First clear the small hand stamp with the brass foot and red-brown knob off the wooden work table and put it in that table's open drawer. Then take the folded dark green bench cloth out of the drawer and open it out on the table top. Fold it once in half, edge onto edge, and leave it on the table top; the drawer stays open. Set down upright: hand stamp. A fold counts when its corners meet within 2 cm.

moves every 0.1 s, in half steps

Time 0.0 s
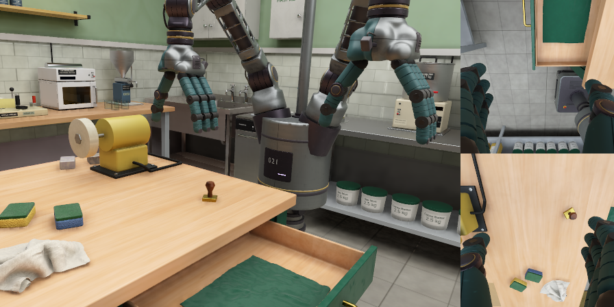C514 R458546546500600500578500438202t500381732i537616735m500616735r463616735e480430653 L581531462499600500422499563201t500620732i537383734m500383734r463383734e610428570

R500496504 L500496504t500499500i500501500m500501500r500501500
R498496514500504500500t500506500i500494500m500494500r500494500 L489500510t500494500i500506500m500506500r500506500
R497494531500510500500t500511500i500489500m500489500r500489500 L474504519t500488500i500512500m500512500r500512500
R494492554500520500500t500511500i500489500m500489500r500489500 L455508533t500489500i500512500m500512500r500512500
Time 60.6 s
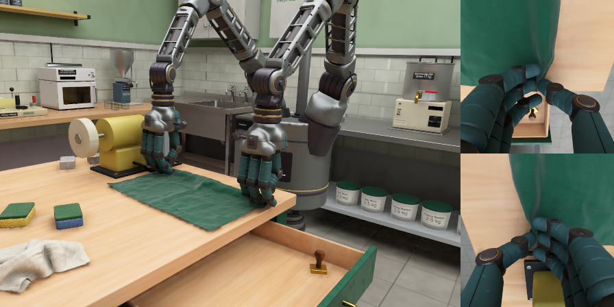C514 R436599587500600499437500422000t500484732i537502733m500512737r463502733e470433660 L525599516500600500562500578000t500515731i537495733m500487735r463499733e585433570

hold
hold
hold
R501498503 L501496503
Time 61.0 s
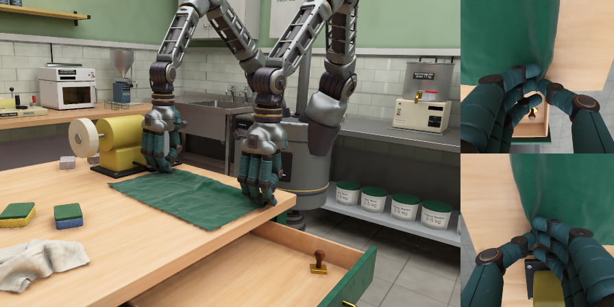C514 R437598587500600499437500422000t500484732i537502733m500512737r463502733e471432660 L525598517500600500562500578000t500515731i537495733m500487735r463499733e585433570

R504496506t500503498i500506501m500497497r500507501 L505496504t500499499i500494501m500500499r500493501
R506496507t500489499i500517501m500512498r500522502 L506496507t500513500i500481501m500487500r500477502
R506496507t500478500i500524501m500525499r500532502 L506496507t500524501i500478501m500477500r500470502
R504498506t500477500i500530501m500522499r500524500 L504496506t500525501i500473501m500476500r500477500
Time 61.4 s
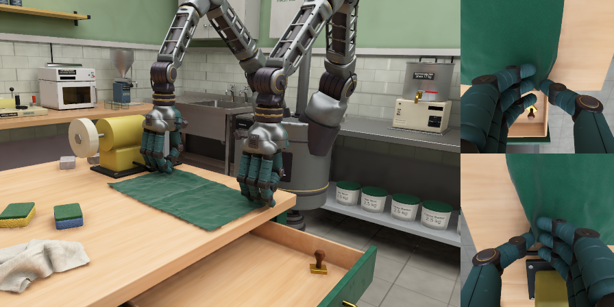C514 R437598588500600499437500422017t500476732i537515734m500521735r463519735e471432661 L526598517500600500562500578018t500524731i537481734m500477734r463482734e586433570

R504496506t500482500i500524501m500518500r500519500 L504498506i500480501m500484500r500481500
R504496506r500512500 L504498506r500488500
R504496506i500506500r500511501 L506496507
R503498508r500509501 L506496507
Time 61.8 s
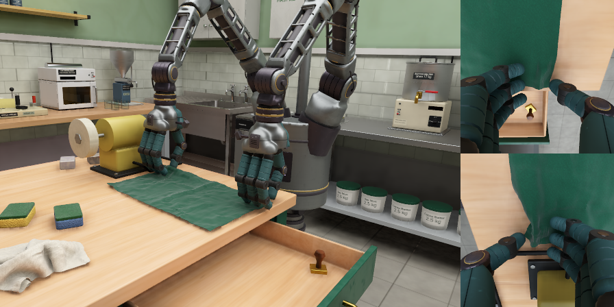C514 R438598589500600499437500422051t500459732i537538735m500539735r463536734e471431661 L527598518500600500562500578051t500541732i537462735m500461734r463463734e586432571

R501496507r500508501 L503494508
R500480504r500507501 L502478505
R499460502 L499458502
R495440498r500502501 L495438498
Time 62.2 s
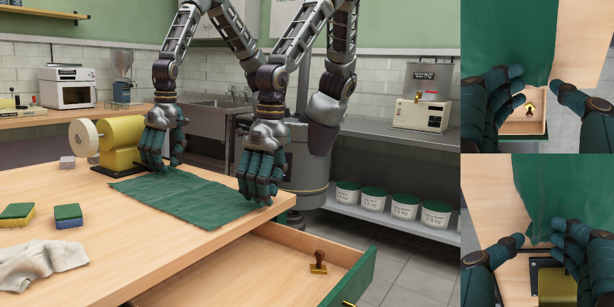C514 R438596589500600499437500422052t500459732i537538735m500539735r463542735e472429663 L527596519500600500562500578051t500541731i537461735m500461734r463462734e588430573

R490432489r500497500 L487432490
R477444472r500496500 L475444473
R465462456r500496499 L462464457
R456484446 L451484448501500498500
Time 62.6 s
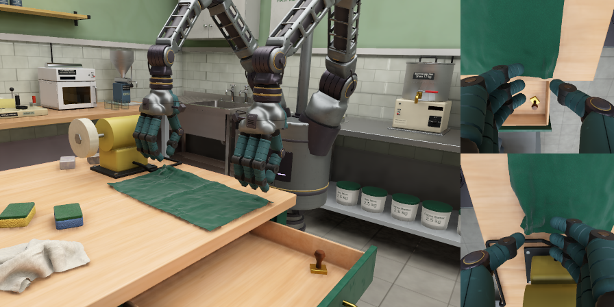C514 R434583584500600499437499422052t500459732i537538735m500539735r463540735e473428665 L522583514499600500562500578051t500541731i537461735m500461734r463462734e588429574

R452496441 L447496446
R453500442 L448500449
R458498446 L452498450
R467496457 L461496459
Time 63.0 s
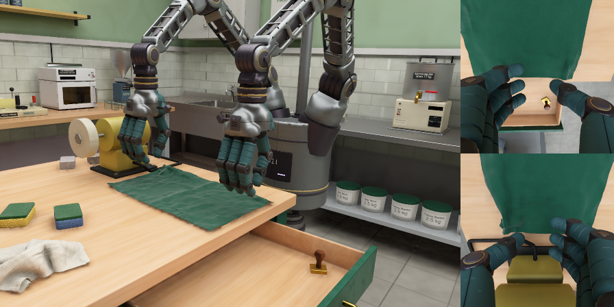C514 R424583572501600501437501422052t500459732i537539735m500539735r463539734e469437656 L511583502501600501562499578051t500541731i537461735m500461734r463462734e580437568

R474498469 L472498470
R487498485 L487498485
R497498497
hold
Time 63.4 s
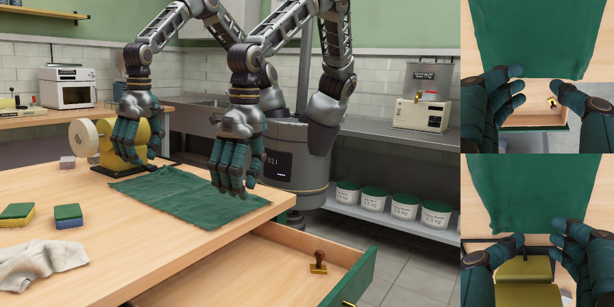C514 R420583568501600500437501422052t500459732i537539735m500539735r463539734e467440653 L507583498501600501562499578051t500541731i537461735m500461734r463461734e577441566

L501496503
R501498503
R503510508 L497510501500502500500
R507524514502502501500 L497522501
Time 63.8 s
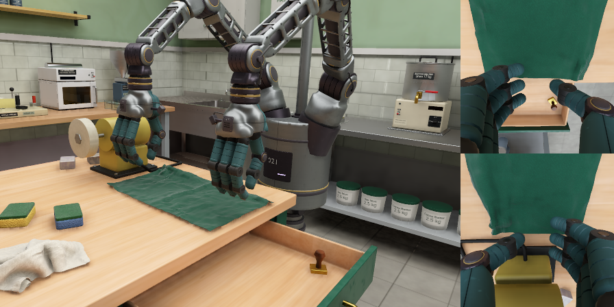C514 R421583568500600499437500422052t500459732i537539735m500539735r463539734e468440653 L507583498500600500562500578051t500541731i537461735m500461734r463461734e577441566

R509538519503504499500 L497536501500504500500
R511544520501504498500 L497540501500504500500
R507542518500504500500 L499540502501504498500
R508536512 L499534502500502500500
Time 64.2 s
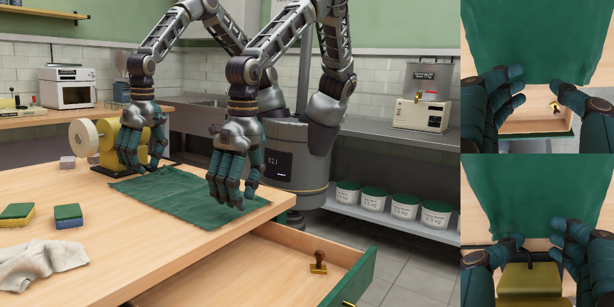C514 R422593572501600501435501424052t500459732i537539735m500539735r463539734e467442652 L506592498501600501565498576051t500541731i537461735m500461734r463461734e574446563

R505528504 L499530502
R503524503 L501524503
R501512503
R501502503 L501502503
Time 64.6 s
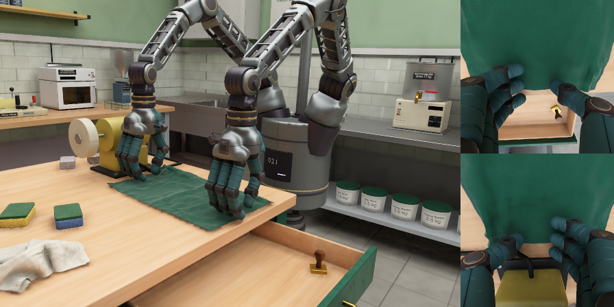C514 R423599572501600501435501424052t500459732i537539735m500539735r463539734e466444650 L506598498501600501565498576051t500541731i537461735m500461734r463461734e573448562

hold
L501496503
hold
hold
R502498501
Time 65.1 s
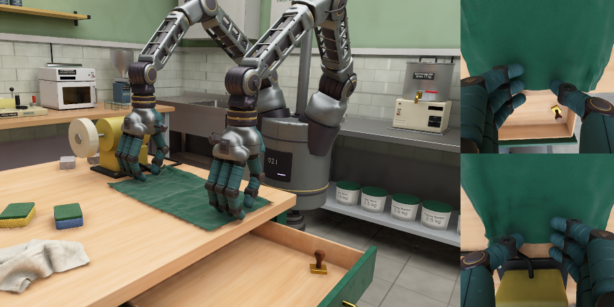C514 R423599572501600501435501424052t500459732i537539735m500539735r463539734e466444650 L506598498501600501565499576051t500541731i537461735m500461734r463461734e573448562

R502500501 L502500501
R501502503 L502504501
R501504503 L501504503
R501506503 L501502503
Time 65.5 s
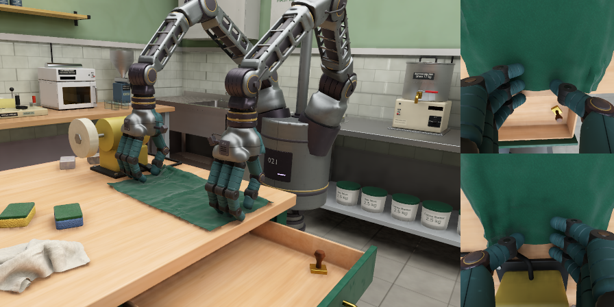C514 R423600572501600501435501424052t500459732i537538735m500539735r463539734e466445650 L506599498500600501565499576051t500541731i537462734m500461734r463461734e572449562

R502504501 L501504503
R503506503
Ri500501500
hold
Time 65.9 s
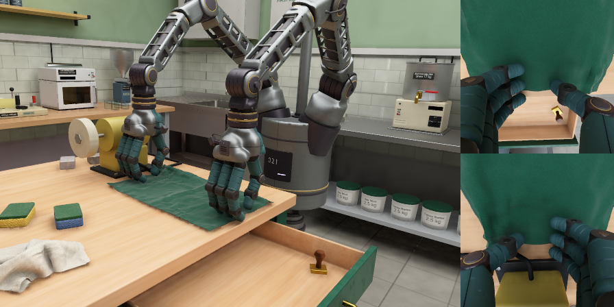C514 R423600572500600500435500424052t500459732i537538734m500539734r463539734e466445650 L506599498500600501565500576051t500541731i537462734m500462734r463461734e573449562

Lm500499501
Li500498501
hold
R503504503500500500500i500501501 L503502503498500499500
R503504503497500501500t500500501 L503504503497500501500
Li500497501m500498501
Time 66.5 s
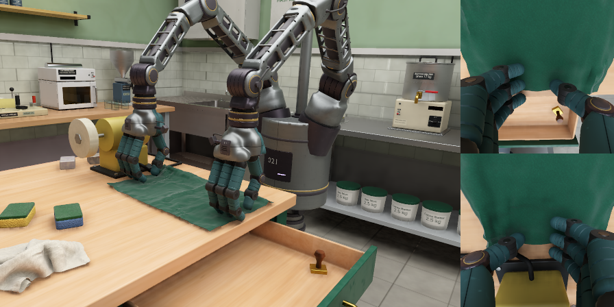C514 R423600572500600499435499424052t500460731i537539735m500539735r463539734e466444650 L506599498499600499565501576051t500541731i537462734m500462735r463461734e573448562

R502504501t500499501i500501500 L501502503
Lt500501501
Rt500498501
hold
Rt500498501
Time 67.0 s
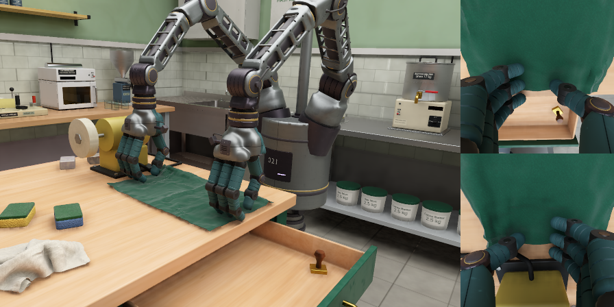C514 R423600572500600500435500424052t500459732i537539735m500539735r463539734e466444650 L506599498499600499565501576051t500541732i537461735m500461735r463461734e573448562

Rt500505500i500495500m500495500r500496500 Lt500496500i500504500m500505500r500504500
R502502501 Li500505500
Ri500495500m500495500r500496500 Lt500495500m500506500r500504500
Rt500505500i500495500m500495500r500496500 Lt500495500i500505500m500506500r500504500
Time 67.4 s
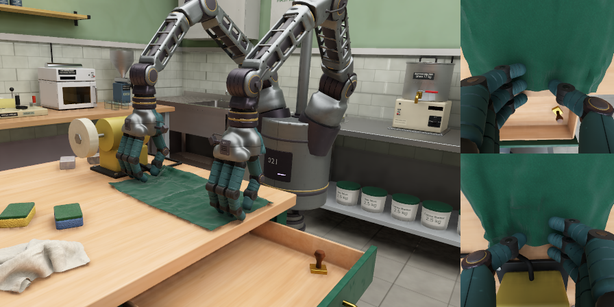C514 R423600572500600500435500424043t500463732i537534735m500534735r463535734e466444650 L506599498499600499565501576043t500537732i537466734m500466735r463465734e573448562

Rt500505500i500495500m500495500r500496500 Li500505500m500505500r500504500
Ri500495500m500495500r500496500 Lt500496500i500505500m500505500r500504500
R499502502500500500500t500505500i500495500m500495500r500496500 Lt500496500i500505500m500505500r500504500
Rt500504500i500495500m500495500r500496500 Lt500496500i500505500m500505500r500504500
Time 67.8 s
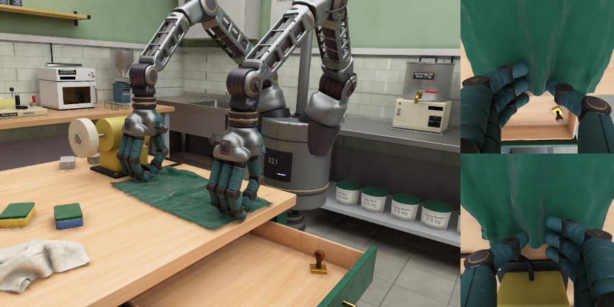C514 R423600572501600500435500424033t500468732i537529735m500529734r463530734e465444650 L506599498499600499565501576033t500533732i537471734m500472735r463470734e573448562

Rt500504500i500495500m500495500r500496500 Lt500496500i500505500m500505500r500504500
R501502503499500502500t500504500i500495500m500495500r500496500 Lt500496500i500505500m500505500r500504500
Rt500504500i500495500m500495500r500496500 Lt500496500i500505500m500505500r500504500
Rt500504500i500495500m500495500r500496500 Lt500496500i500505500m500505500r500504500
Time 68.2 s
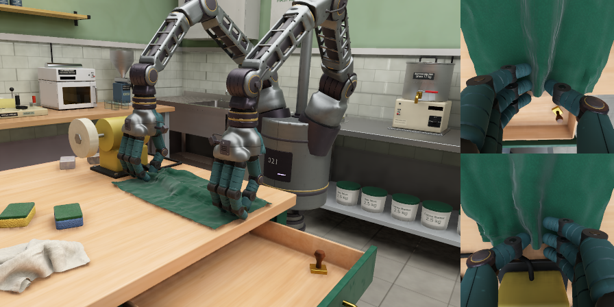C514 R423600572500600500435500424024t500471731i537524735m500524734r463526734e466444650 L506599498499600500565501576024t500530731i537476734m500477735r463474734e573448562

Rt500504500i500495500m500495500r500496500 Lt500496500i500505500m500505500r500504500
Rt500504500i500495500m500495500r500496500 Lt500496500i500505500m500505500r500504500
Rt500504500i500495500m500495500r500496500 Li500505500m500505500r500504500
Ri500495500m500495500r500496500 Lt500496500i500505500m500505500r500504500
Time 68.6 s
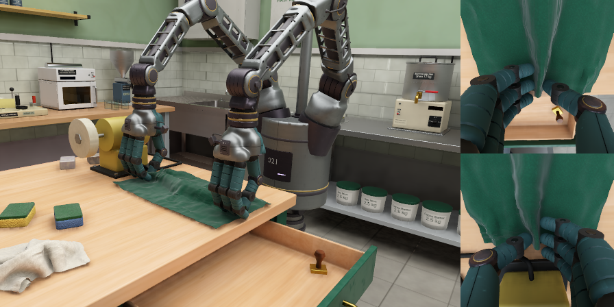C514 R423600572500600500435500424013t500476731i537517735m500517734r463521734e466444650 L506599498499600499565501576014t500526731i537483734m500483735r463479734e573448562

Rt500504500i500495500m500495500r500496500 Li500504500m500505500r500504500
Ri500495500m500495500r500496500 Lt500496500i500504500m500505500r500504500
Rt500503500i500495500m500495500r500496500 Li500504500m500505500r500504500
Rt500503501i500495500m500495500r500496501 Lt500497501i500504500m500505500r500504500
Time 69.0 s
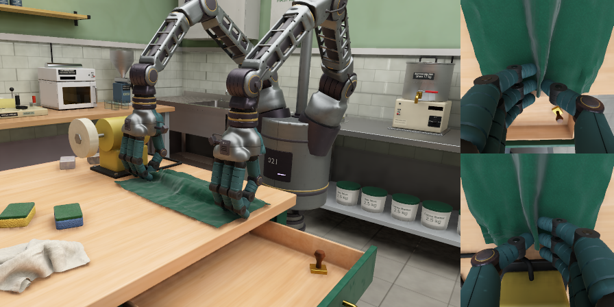C514 R423600572500600500435500424004t500479731i537511734m500511734r463517734e466444650 L506599498499600499565501576004t500522731i537488734m500489735r463484734e573448562

Rt500503501i500495500m500495500r500496500 Lt500497501i500504500m500505500r500504500
Rt500503501i500495500m500495500r500495500 Lt500496500i500504500m500505500r500504500
Rt500501500i500495500m500495500r500495500 Lt500496500i500504500m500504500r500504500
Rt500499500i500497500r500495500 L502504501t500500501i500504500r500504500
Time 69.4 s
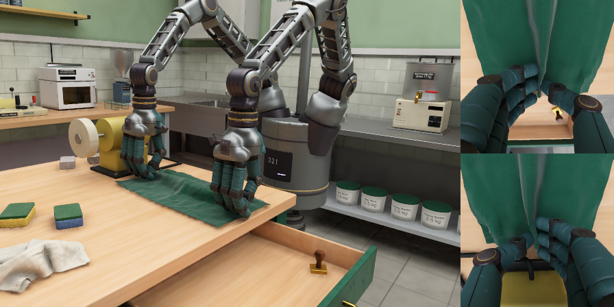C514 R423600572500600500435500424001t500480732i537507735m500509735r463512735e466444650 L506599498499600500565501576000t500520732i537492734m500492735r463488734e573448562

Rm500498499r500495500 Lt500500499i500504500m500502499r500504500
Rr500495500 Lt500500499r500504500
Rt500503499i500499500m500497499r500500499 Lr500505500
Rt500506498i500497499m500495498r500500499 Lt500498500m500502499r500499500
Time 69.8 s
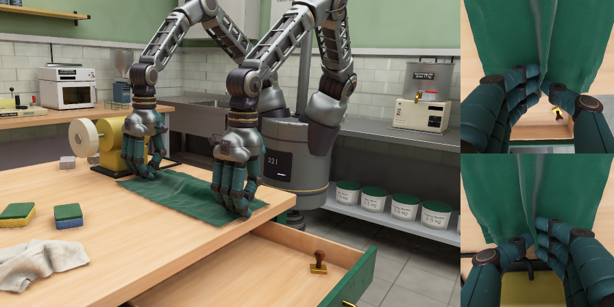C514 R423600572500600500435500424000t500479732i537505735m500508735r463507734e466444650 L506599498499600500565501576000t500521732i537495734m500493735r463493734e573448562

Rt500508497i500496498m500494498r500499499 Lt500495499i500501499m500504499r500500499
R501502503t500509497m500494498r500498499 Lt500492497i500503498m500505498r500501498
Lt500492497r500502499
Lt500492497i500502499
hold
Lm500506498
hold
R499500502 L502500501
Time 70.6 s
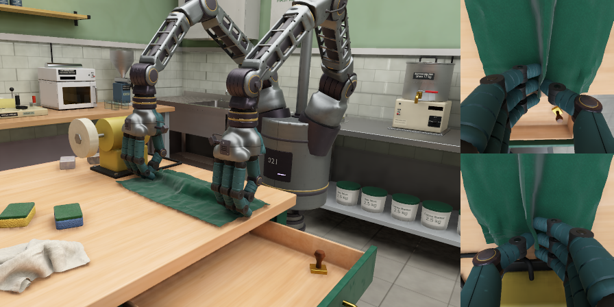C514 R423600572500600500435500424000t500481732i537502733m500508735r463506733e466444650 L506599498499600500565501576000t500520731i537497733m500492735r463494733e573448562

R501482503 L502484501
R501462503 L501464503
R501436503500498500500 L502438505500498500500
R501420503500496500500 L502422505
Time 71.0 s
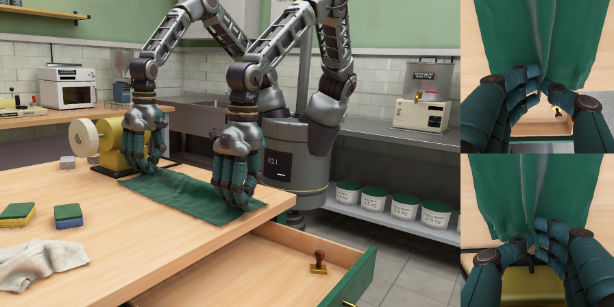C514 R423594572500600500435500424000t500481732i537502733m500509736r463506733e467441653 L506593498499600499565501576000t500519731i537498733m500492735r463494733e575444564

R503416503 L503418503501496498500
R503418503500498500500 L503422503
R505422509501498498500 L507424510
R511422516 L512424516501498498500
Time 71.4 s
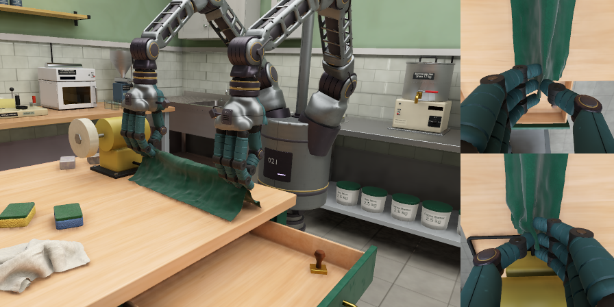C514 R423577573500600499437499422000t500481732i537502733m500509736r463506733e471433659 L507577499500600499563501577000t500519731i537498733m500492735r463494733e578437569

R518426523503498499500 L521428527
R523432528 L527434534
R520448529 L526446531
R516462523 L520460524
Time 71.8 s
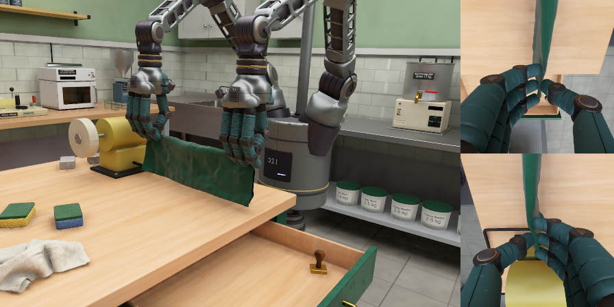C514 R427564577500600499438499422000t500481732i537502733m500509736r463506733e475425667 L511565504500600499563501578000t500519731i537498733m500492735r463494733e585428575

R508478512 L511478514
R503492503
hold
hold
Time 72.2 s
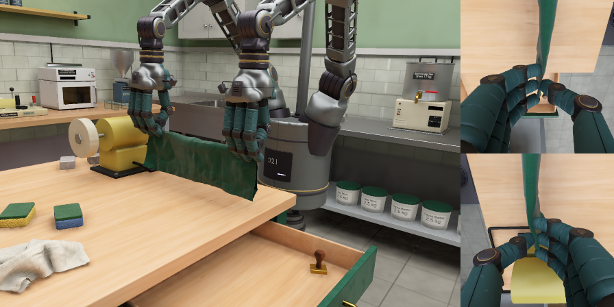C514 R428561579500600500438500422000t500481732i537502733m500509736r463506733e476424668 L513561506500600500563500578000t500519731i537498733m500492735r463494733e587427577

L503496503
hold
R503494503
hold
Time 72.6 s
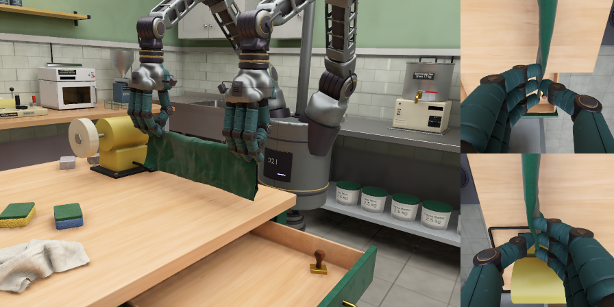C514 R428561579500600500438500422000t500481732i537502733m500509736r463506733e476424668 L513561507500600500563500578000t500519731i537498733m500492735r463494733e587427577

R503496503
hold
hold
hold
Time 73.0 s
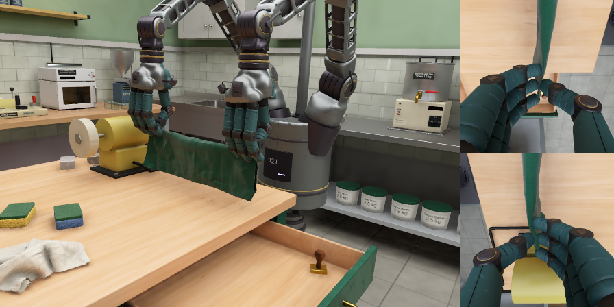C514 R429561579500600500438500422000t500481732i537502733m500509736r463506733e476424669 L513561507501600500563500578000t500519731i537498733m500492735r463494733e586427577

hold
hold
hold
hold
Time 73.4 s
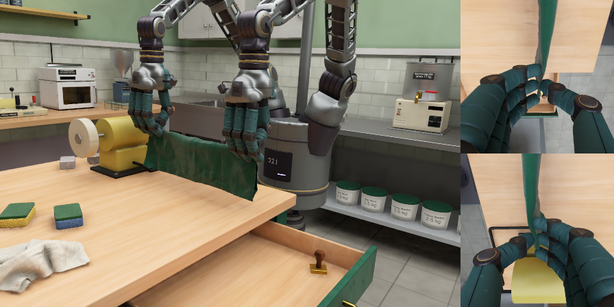C514 R429561579500600500438500422000t500481732i537502733m500509736r463506733e476424668 L513561507500600500563500578000t500519731i537498733m500492735r463494733e587427577

hold
hold
R489498486 L489498486
R475498472 L475498472
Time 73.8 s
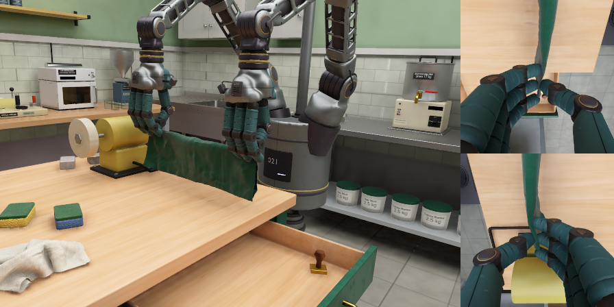C514 R428561579500600500438500422000t500481732i537502733m500509736r463506733e475425668 L512561506500600500563500578000t500519731i537498733m500492735r463494733e586428576

R466500459 L466500459
R465502456 L467504457500500500500
R473510466 L475512467
R486522483 L487524485
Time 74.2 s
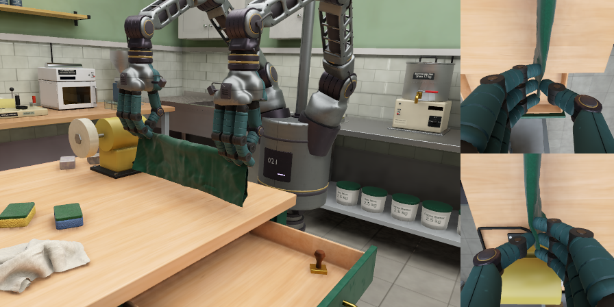C514 R421561570501600501438501422000t500481732i537502733m500509736r463506733e472432660 L506562498501600501562499578000t500519731i537498733m500492735r463494733e579435571

R507536510497500503500 L508534512
R526540531 L526540535497500503500
R540546548494500504500 L541544551496500505500
R546548555493500506500 L545548557493500506500
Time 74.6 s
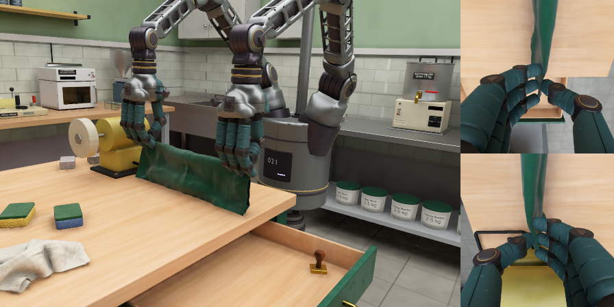C514 R424571574500600499438499422000t500481732i537502733m500509736r463506733e472430662 L509572502500600499562501578000t500519731i537498733m500492735r463494733e581433572

R546556560493500506500 L548554559493500506500
R547556558493500506500 L546556560493500506500
R547556558494500504500m500492497 L546556560495500507500
R547552558494500504500 L546552560496500505500
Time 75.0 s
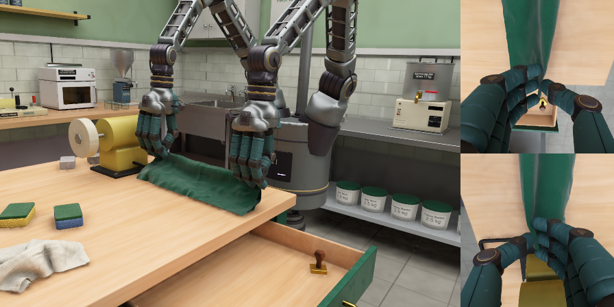C514 R433582584495600494438493422000t500481732i537502733m500509736r463506733e476424668 L517583512496600494562507578000t500519731i537498733m500492735r463494733e588427576

R541546555494500504500 L546544555496500505500
R539536550494500504500 L541534551496500505500
R537530545495500502500 L536526547496500505500
R535526544497500503500 L535522544495500502500
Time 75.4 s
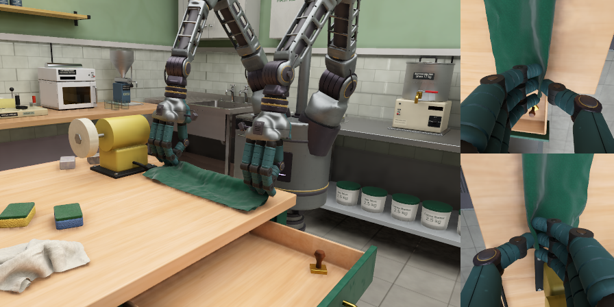C514 R442593596492599488438486423000t500481732i537502733m500509736r463506733e479421671 L527593524491599489561514578000t500519731i537498733m500492735r463494733e591423580

R531522540497500503500 L531518540497500503500
R526516531497500503500 L523512532497500503500
R515506520 L516506518
L505502509
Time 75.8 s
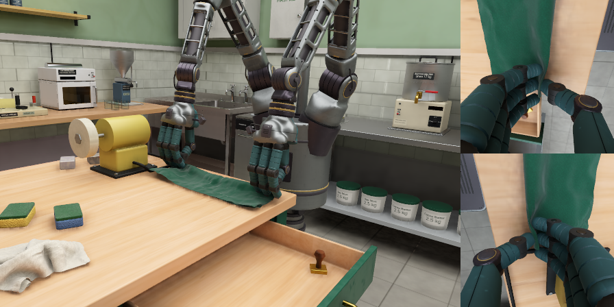C514 R447597602489598485438482423000t500481732i537502733m500509736r463506733e482419671 L532597530488598486561518577000t500519731i537498733m500492735r463494733e591420584

R500498500 L502498501
hold
hold
hold
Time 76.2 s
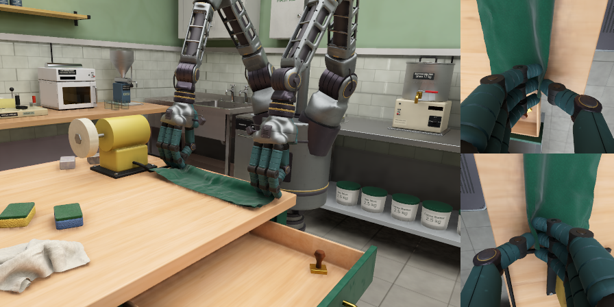C514 R447597602490599486438483423000t500481732i537502733m500509736r463506733e482419671 L532597530489598486561517577000t500519731i537498733m500492735r463494733e591420584

hold
R500496500 L502496501
hold
R499498502
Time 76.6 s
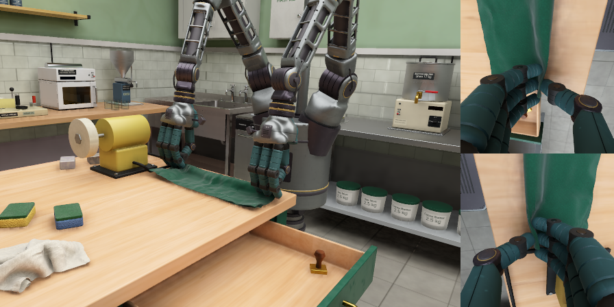C514 R447597602490599486438483423000t500481732i537502733m500509736r463506733e482419671 L532597530489599487561517577000t500519731i537498733m500492735r463494733e591420584

R501498503
hold
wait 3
R503498503t500506497i500501500m500494497r500501500 L503498503t500494498i500499500m500505498r500499500
R502498505t500497499i500512502m500505499r500510502 L505498504t500503499i500488502m500494499r500489501
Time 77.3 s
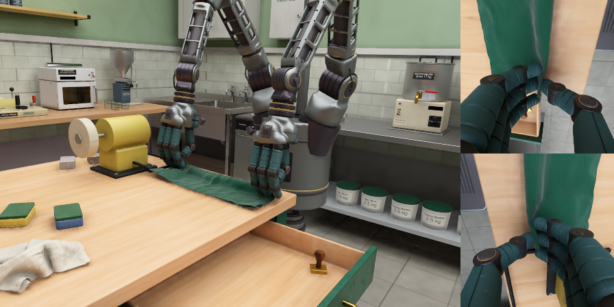C514 R447597602490599486438483423000t500481732i537502733m500509736r463506733e482419671 L532597530489599487561517577000t500519731i537498733m500491735r463494733e591420584

R504496506t500485500i500528502m500521499r500518501 L504496506t500515501i500472503m500479500r500483501
R505496504t500478501i500533502m500518499r500526501 L504496506t500522501i500467502m500481499r500474501
R505496504t500480501i500525500m500517499r500518500 L504496506i500476500m500475500r500482500
R504498506i500515499m500515500r500517500 L504498506t500512500i500486500r500482501
